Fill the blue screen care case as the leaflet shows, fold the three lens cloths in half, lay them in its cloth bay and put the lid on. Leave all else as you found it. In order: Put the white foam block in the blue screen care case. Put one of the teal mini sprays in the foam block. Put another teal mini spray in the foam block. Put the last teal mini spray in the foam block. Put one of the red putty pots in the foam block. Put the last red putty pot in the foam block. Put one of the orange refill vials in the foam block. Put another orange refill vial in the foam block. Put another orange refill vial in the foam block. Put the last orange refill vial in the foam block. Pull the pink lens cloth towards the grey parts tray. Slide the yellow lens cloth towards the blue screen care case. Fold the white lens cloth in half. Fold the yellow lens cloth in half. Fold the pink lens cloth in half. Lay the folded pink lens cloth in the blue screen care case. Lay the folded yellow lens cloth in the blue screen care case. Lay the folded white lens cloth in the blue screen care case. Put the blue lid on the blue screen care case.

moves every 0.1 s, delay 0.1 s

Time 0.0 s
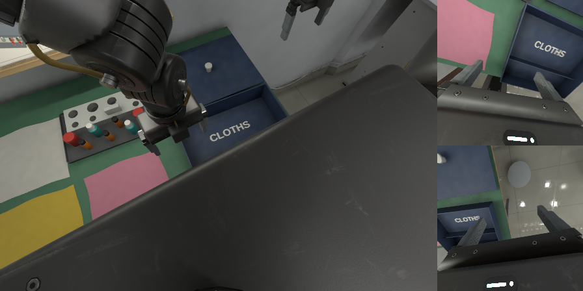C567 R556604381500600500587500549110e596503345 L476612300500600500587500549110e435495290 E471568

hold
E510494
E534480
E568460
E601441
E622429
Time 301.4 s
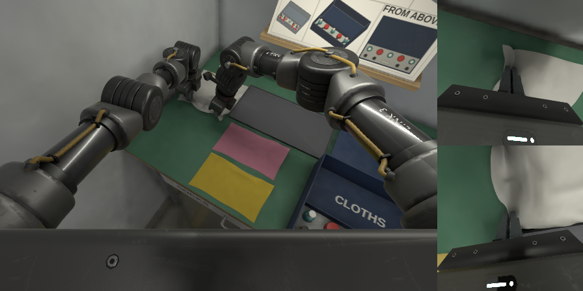C559 R496660380479597512550500587005e550571330 L468660400492600505550499586002e453583326 E500560

R497494491 L492492487505499499500
R495494488500500501495 L490492485506500500500
R493493484e508495503 L488492484506501500500
R492493481500501500500 L487493482507501500500
R490493480 L486493481508500500500
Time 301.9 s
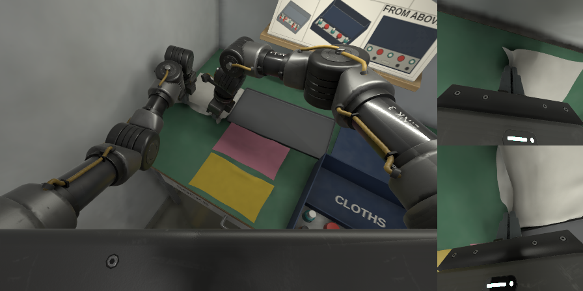C559 R494657374479597512550500587002e555570331 L464657394494599514551491586002e447607313 E500560

R490495480 L486494480508500499500
R489495479499501500500 L486495480507500499500
R489497478 L486497479506500499500
R488499477 L485499477505500500500
R488502476500500500500 L485502476
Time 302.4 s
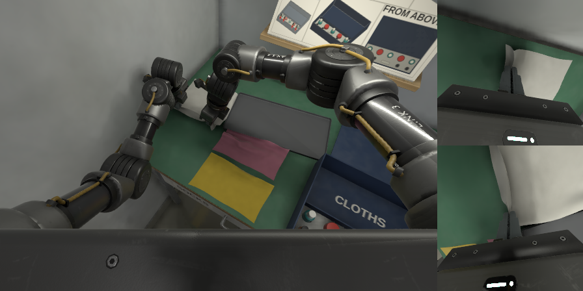C559 R489655365479597513552500586002e556570331 L458655385495597526550480584002e440621300 E500560

R487503475 L484503476503500500500
R486504475500500501500 L485503477503500499500
R486504476 L484503476503500499500
R487504475 L484503476503500500500
R487503475500501500500 L485504476503500500500
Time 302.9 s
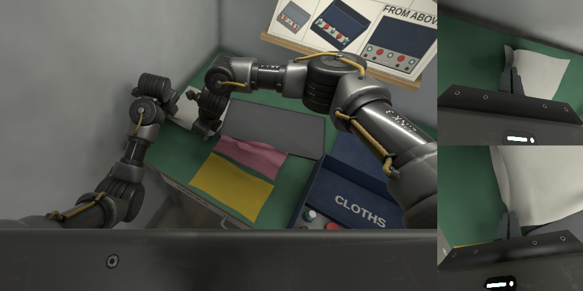C559 R483656354478597513552500586002e555573330 L451656374497595530550475583002e435630288 E500560

R487503475 L485504476503500500500
R487504475 L484504476503500499500
R487504475 L484503476
R487504476e489504497 L485503477503500500500
R487504475e488503497 L485503477503500500500
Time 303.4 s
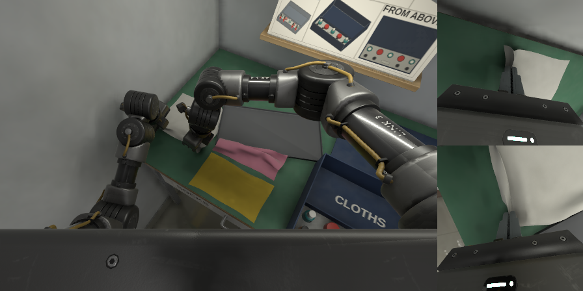C559 R477658343478597514552500585002e551577329 L445658363498594534550471581002e432636275 E500560

R487504475 L485503477503500500500
R489503478500501500500 L487502479502500500500
R492503483 L490502484502500500500
R496502490 L493501490
R499501496 L496501496
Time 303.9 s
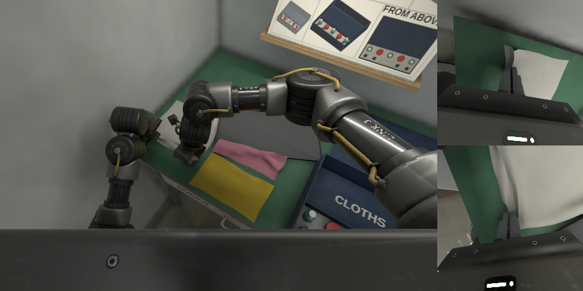C559 R471659333478597514553500585002e546579327 L439659353499593538550468580002e430640263 E500560

hold
hold
hold
R499500497 L497499498
R497500494 L495499495
R495501491 L493500492e502502491
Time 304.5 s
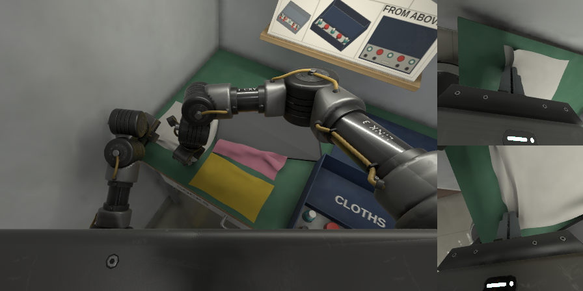C559 R470659332478597514553500585002e545579327 L439659352499593538550468580002e430640261 E500560

R495501491 L492500491
R496501491 L493501491
R497501492 L494500493
L496500496
R500501498
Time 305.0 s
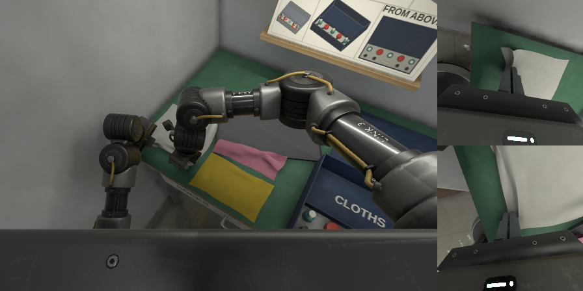C559 R468660329478596514553500585002e542580326 L436659349500592538550467580002e431641257 E500560

hold
L498501500
hold
R500501498500500500519 L497500499500499501519
R499502496 L496499497
R499502494500500500531 L496498496500500500527
R498501494 L497497495
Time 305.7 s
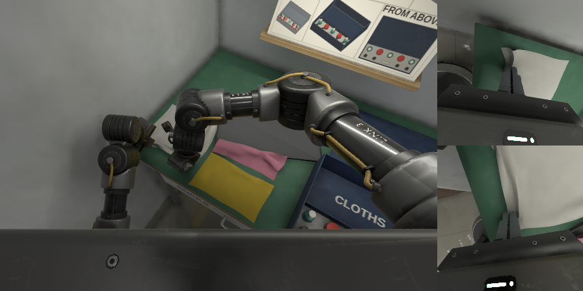C559 R467660327478596514553500585006e541581326 L435659348499593538550468580006e431641257 E500560

R497499495500500500519 L498494496501500500513
R498496497 L499492498
R499491499 L500490500502500500504
R500486501e498485505 L501487502502500499500
R502483503500499499500e499482506 L502487503503500498503
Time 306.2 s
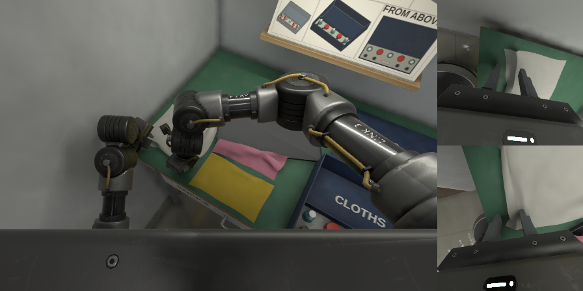C559 R467659325478596514553500585039e541580326 L435656347499592539550466580037e431641256 E500560

R503483504e500478507 L503487505503500498500
R507485508500496499500e504479507 L503490506
R511488514502493498500 L504491508501500499500
R516490518503490497500 L505494509501500499500
R517490520503489496500 L506494511
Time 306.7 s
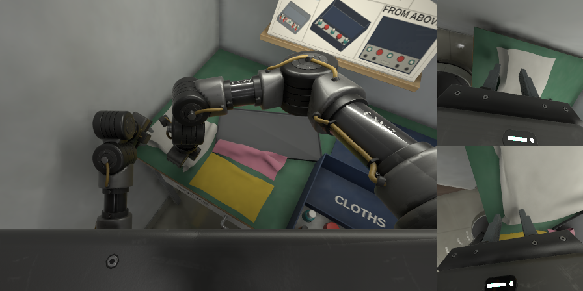C559 R469652329479597514549498587039e542571329 L436651349502591542549462579040e434641259 E500560

R519489522504489496500 L506494511501500499500
R519490522504488496500 L506494512
R519491521504489496497 L505494511501500499503
R517491520503489496500 L505494511502500500500
R514492517503491497500 L505496508
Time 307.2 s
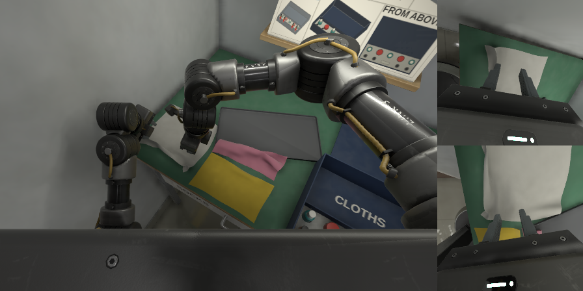C559 R477647338482597516532490594039e548565332 L438649354503590544549461578040e435640264 E500560

R510494513502493498500 L504497506501500500500
R506496507501496499500 L502498504
hold
R501499501
hold
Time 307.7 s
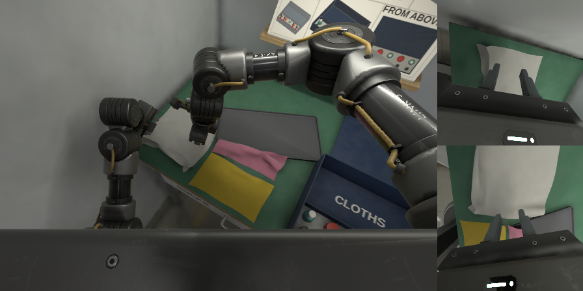C559 R482644344483597517522487597036e552561333 L440647357503589545549459577043e435639266 E500560

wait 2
R501500502501498499500
R503500503502496498500
R504500506503493497500
R506501508504491496500
R507501511505488495500
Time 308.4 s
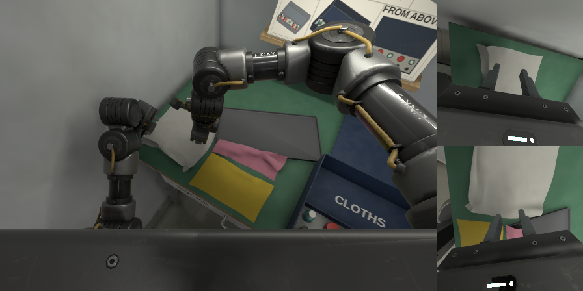C559 R483644345484597519517484597036e551561333 L440647357503589545549459577043e435639266 E500560

R508501513506486494497
R509501514506485493500
R509501515507485493500e498489501
R509501514507484493500
R509500515507484493500
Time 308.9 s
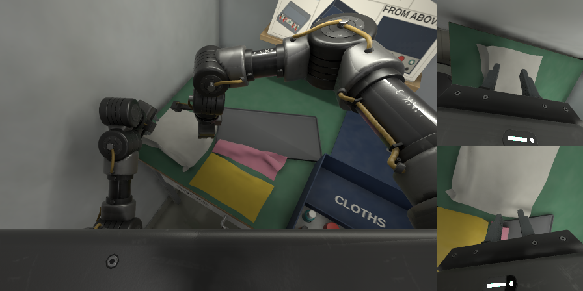C559 R486645351489596525493475597033e551557333 L440647357503589545549459577043e435639266 E500560

R509501514506484493500
R509501515506485493497
R509501515506485493497
R509500515507484493500
R508500514507484493500
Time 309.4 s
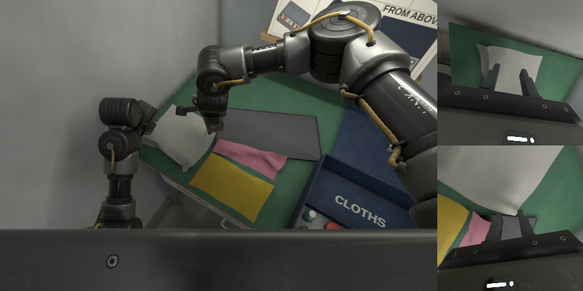C559 R491645358493594532466467588029e550554333 L440647357503589545549459577043e435639266 E500560

R508501514507484493500
R508502514506485493500
R508502514506485493500
R507503513506486493500
R505503512506487494500
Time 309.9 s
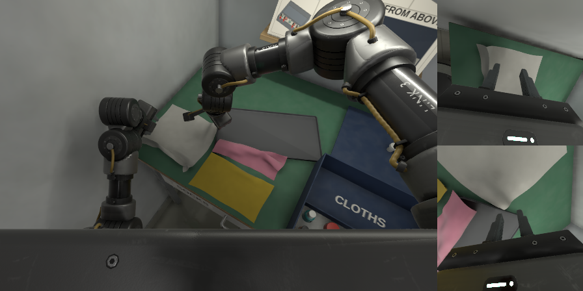C559 R494646365494591540441465573030e551552333 L440647357503589545549459577043e435639266 E500560

R504503510504488493500
R504503508504489492500
R504504508503490491500
R503505507504490491497e487497498
R503504508504491491500
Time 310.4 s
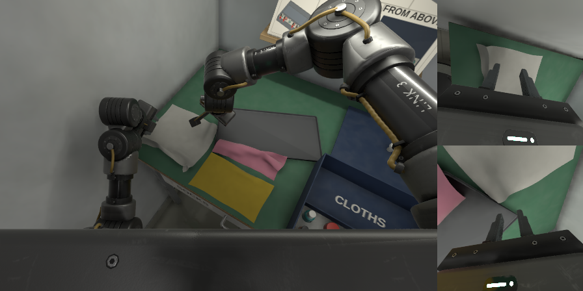C559 R497648369497589546424468556030e549551333 L440647357503589545549459577043e435639266 E500560

R503504507504490491500
R503505507503490491500e495507499
R503505507503490491500e497510499
R503506507503491491500e497512499
R502505508504491492500e497510499
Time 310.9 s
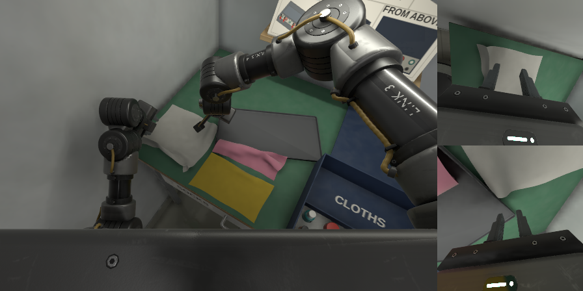C559 R498650373502586551412478542027e545553332 L440647357503589545549459577043e435639266 E500560

R502505508504490491500e498511499
R502505507504490491500e499511499
R503505507504490491500e497511498
R503506507504491491500e497512498
R502505507503491492500e501511499
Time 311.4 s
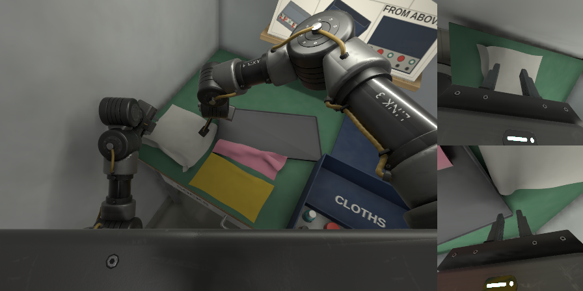C559 R499653377506582556404489526027e544558332 L440647357503589545549459577043e435639266 E500560

R501504507503492493500
R502503506502493494500
R501503503502495496500
hold
R500500500
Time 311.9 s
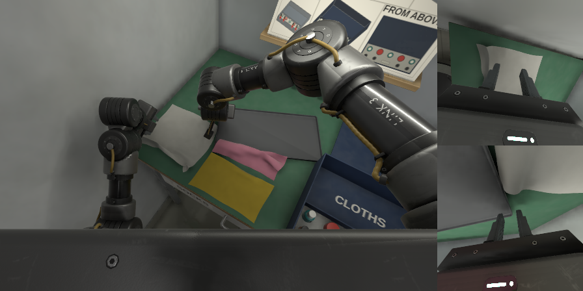C559 R500655380508579560401500513027e543561331 L440647357503589545549459577043e435639266 E500560

hold
hold
R499503500
R498506500e499510498
R498508500e501514498
R499507500e502514498
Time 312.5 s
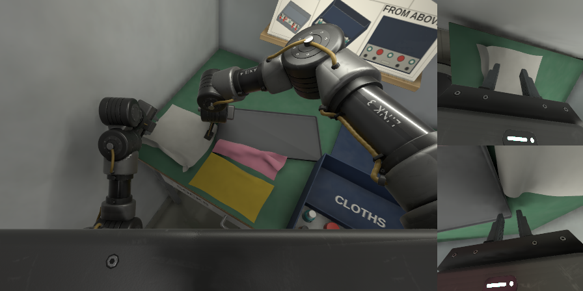C559 R500656380508579561401500513027e543562331 L440647357503589545549459577043e435639266 E500560

R500507500
R500505500
hold
hold
hold
R500501500500500500473
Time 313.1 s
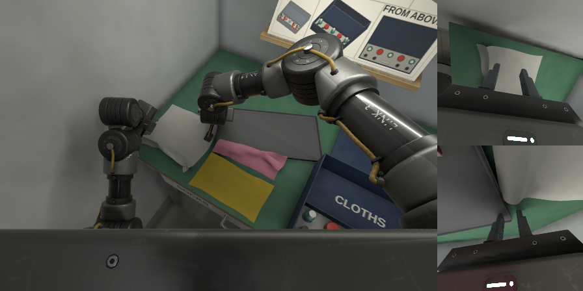C559 R499658380508579561401500513027e543566330 L440647357503589545549459577043e435639266 E500560

hold
hold
hold
hold
hold
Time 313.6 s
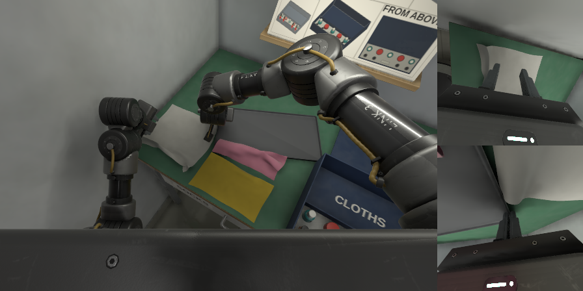C559 R499658380508579561401500513003e543566330 L440647357503589545549459577043e435639266 E500560

R500499502500500500500
R501498503500501500500
R503497506500502500500
R505497507500502500500
R507498510500503500500
R508499512500504500500
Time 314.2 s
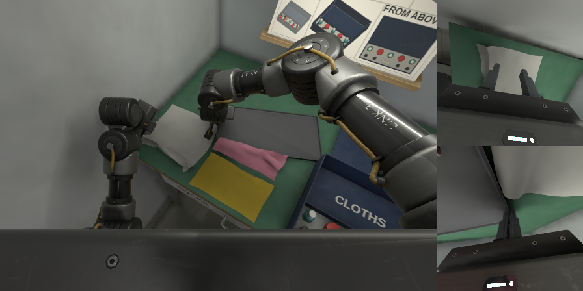C559 R501658382509579561401500515003e543566330 L440647357503589545549459577043e435639266 E500560

R509499514500504500500
R509499513500504500500
R509499513500504500500
R509499512500504500500
R508499512500504500500
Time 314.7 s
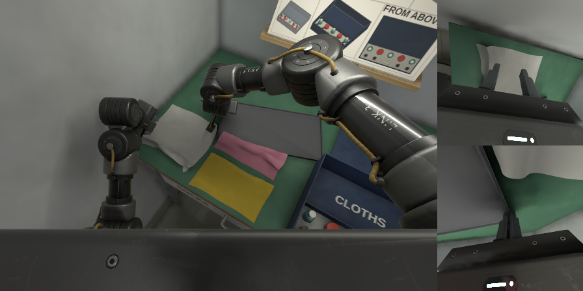C559 R505658388513579560402500522003e543566330 L440647357503589545549459577043e435639266 E500560

R507499510500503500500
hold
R502499503
hold
hold
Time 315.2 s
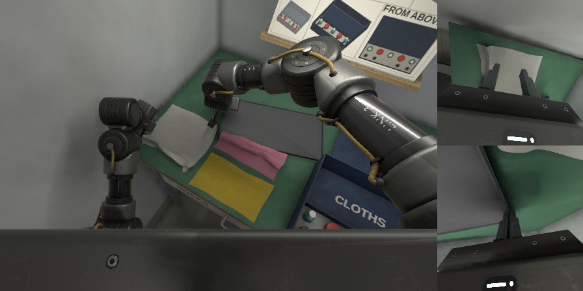C559 R507658391515579559403500526003e543567330 L440647357503589545549459577043e435639266 E500560

hold
R503500504500501499500
R507499508500503499500
R510499513500504500500
R511499515501505500500
R512500515501505500500
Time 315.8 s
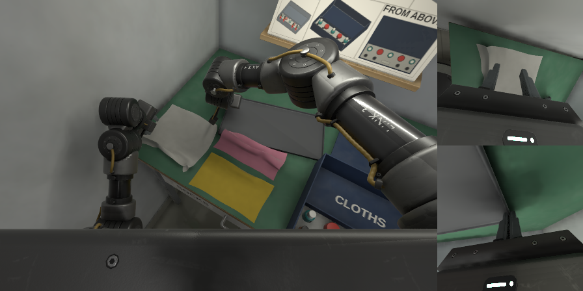C559 R510657395518579558404500529003e542568330 L440647357503589545549459577043e435639266 E500560

R513500515500505500500
R513500514500505500500
R514499515500505500500
R514499514501505500500
R515499515501505500500
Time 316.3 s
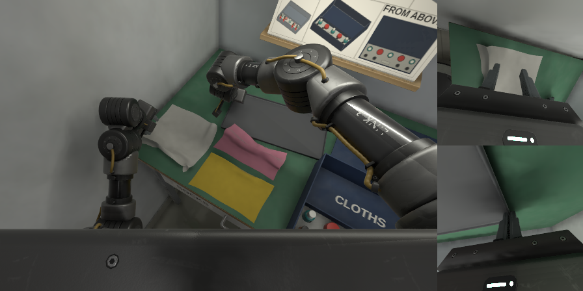C559 R516658402523579557407500538003e540570329 L440647357503589545549459577043e435639266 E500560

R513499514501505500500
R513499514500505499500
R513499513500505500500
R514499513500505500500e483514491
R513499512501505500500e479515488
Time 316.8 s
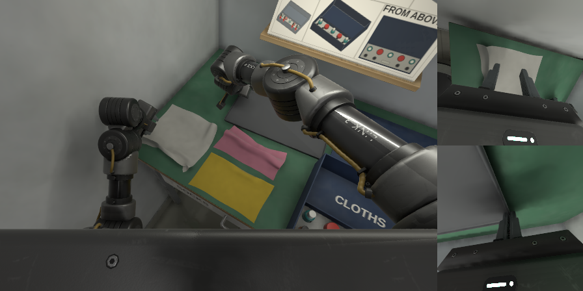C559 R523657409528579554411500546003e535573326 L440647357503589545549459577043e435639266 E500560

R511500511501504500500e481513489
R509501509501503500500e493508495
R512502507500504499500e511504502
R512502507500504499500e516503505
R510501506e512503503
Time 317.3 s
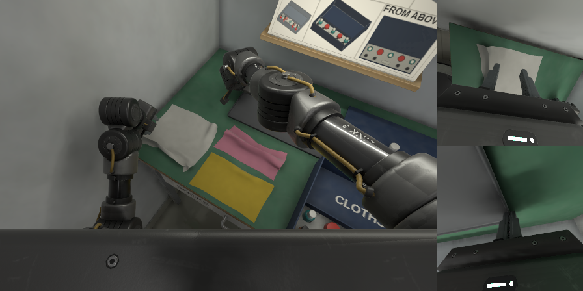C559 R528658413532579553414500551003e531578323 L440647357503589545549459577043e435639266 E500560

R505502504
hold
hold
hold
hold
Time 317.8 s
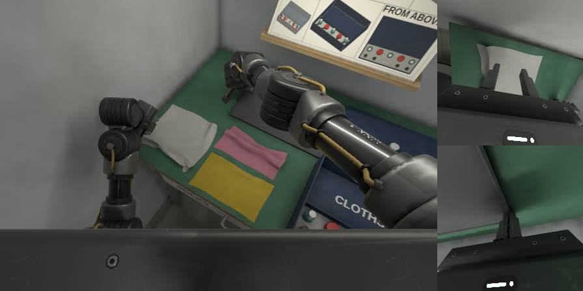C559 R530659414533579552415500553003e534579324 L440647357503589545549459577043e435639266 E500560

R500500500500501500519
Re503501501
hold
hold
hold
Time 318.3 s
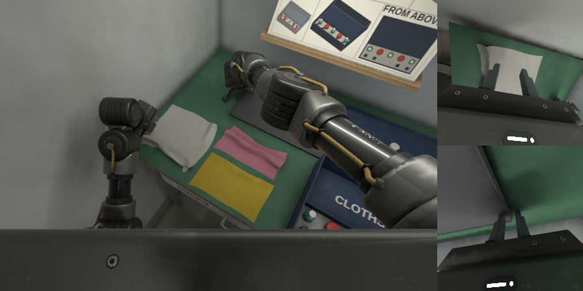C559 R530659414533579552416500554022e535579324 L440647357503589545549459577043e435639266 E500560

hold
R499498500500500500504e506500502
R498495498
R496490494
R495486491
R494484488500501501503
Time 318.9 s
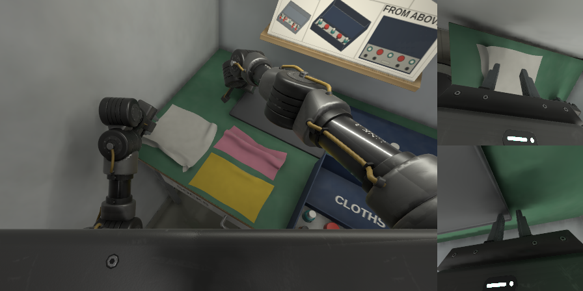C559 R529657413533579552416500554026e538579325 L440647357503589545549459577043e435639266 E500560

R494487487500502503500
R491491485499505506500
R490494483498507509500
R487495480498510512503
R486495478498511513500
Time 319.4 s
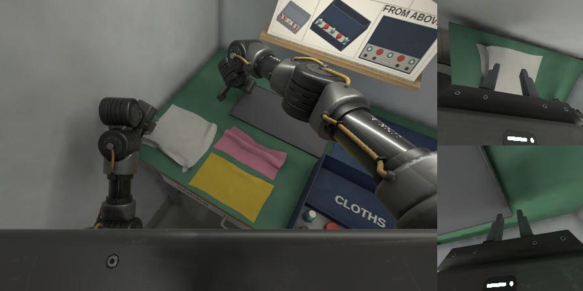C559 R525652407530581550419495558029e547577328 L440647357503589545549459577043e435639266 E500560

R486496477499511514500
R486495477498511514500
R486495476498512514504
R484495476498512514500
R484496476498512514500
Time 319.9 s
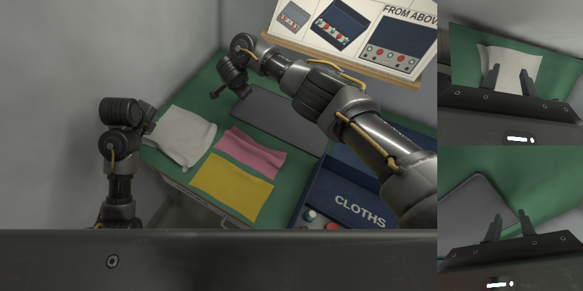C559 R519649397520588544433480572036e554580328 L440647357503589545549459577043e435639266 E500560

R485495477498511514500
R485495477498511514503
R484494478499511514500e509504499
R484496478499512514500e512494503
R484496478498511514500e514491504
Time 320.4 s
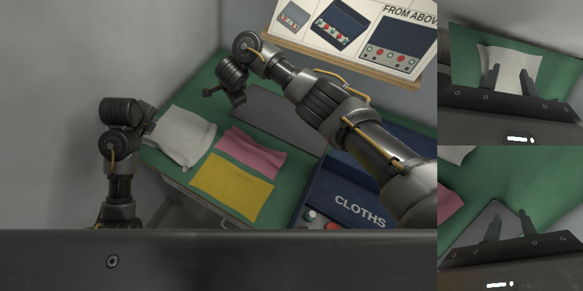C559 R511647386507592539454468583039e558586326 L440647357503589545549459577043e435639266 E500560

R484498477497512513500e510491504 L500500501
R485499477495513510500e502486506 L502501503499500500500
R485500478494515508503e496482507 L503501506
R485500478493515507500e493483506 L503501507498500501500
R484501478493516507500e492487504 L503501507
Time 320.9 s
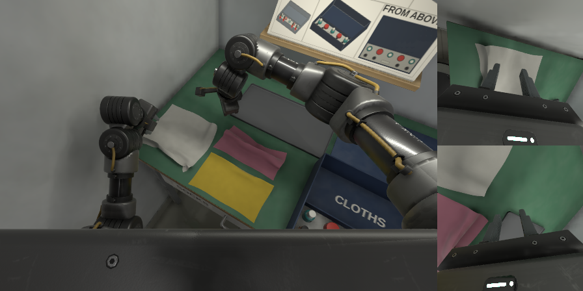C559 R504646375497594535479465591039e561580329 L440647358503590544549460578043e435639268 E500560

R485501479494515507500e492490503 L504501507498499501500
R484501478494515507500e492493502 L504501506
R484501479494515507500e493495501 L504501507498500500500
R483502479493515507500e493497500 L504501506
R483502479493516508500e494497500 L504501507498500500500
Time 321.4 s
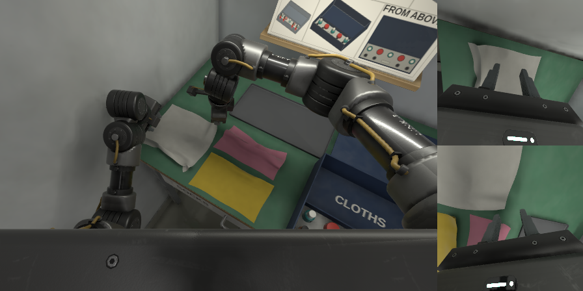C559 R496646365494596527506474596042e557576330 L442648361501591542548463579043e433637272 E500560

R484501479494516508500e495496501 L503501507
R484501478494516507500e496496501 L503501507499500501500
R484501478494515507500e495496501 L504501506499500501500
R484501480494514507500e496496501 L504501506498500501500
R485501482494513506500e497495501 L503501506
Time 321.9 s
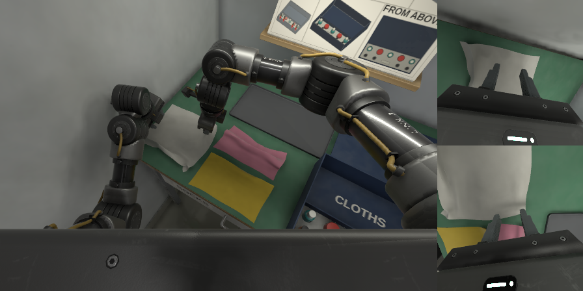C559 R489647355488597519534486593042e555574330 L444648365501592540549465580043e433636275 E500560

R487501484495511506500e497495501 L502501505
R490501488496509504500e498494501 L502500504499500500500
R493500491497506503500e499492502 L502500502
R496500494498504502500e500496501
Re501497501
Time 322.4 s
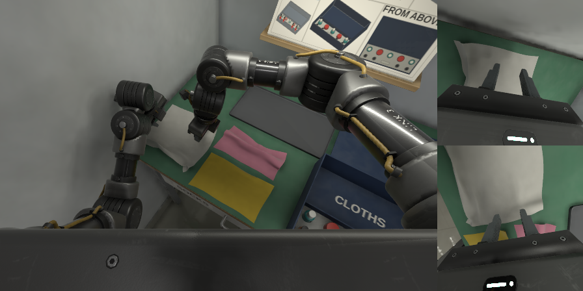C559 R483648349483597515550495587042e553572331 L445649367500593537549467581043e434635278 E500560

L500499501
hold
hold
hold
R500500500 L500501500
R500501500e500500499 Le499497498
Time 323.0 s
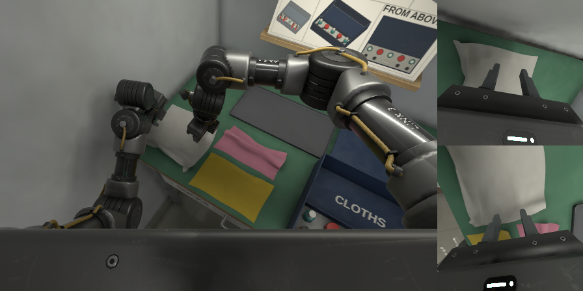C559 R483647348482597514551497586042e553571331 L445649367500593537549467581043e434634279 E500560

Re500498498 Le498493496
Re500496498 Le498490495
Re500495498 Le498489494
Re500494497 L500501499e499487493
Re499493496 Le498484492
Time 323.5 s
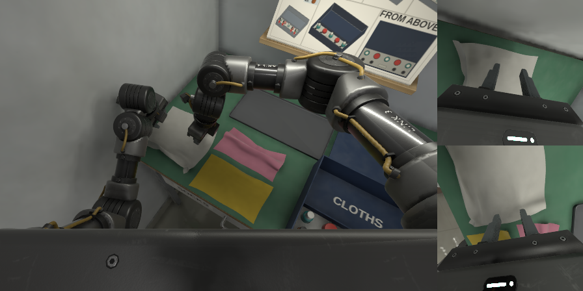C559 R483651348482597514551497586042e553573330 L445653367500593537549467581043e433635277 E500560

Re499492496 Le498482492
Re499491495 Le498480493
Re499490495 Le498479493
Re498490495 Le499478493
Re498490495 Le498479493
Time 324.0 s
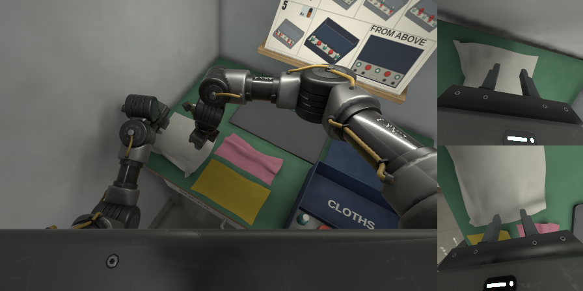C559 R483661348482597514551497586042e553579328 L445663367500593537549467581043e432636274 E500560

Re498490494 Le498479494
Re498489494 Le497478494
Re497489494 L500501499500500500500e499477495
Re497489494 L500499500e500478496
Re497490494 Le500480497
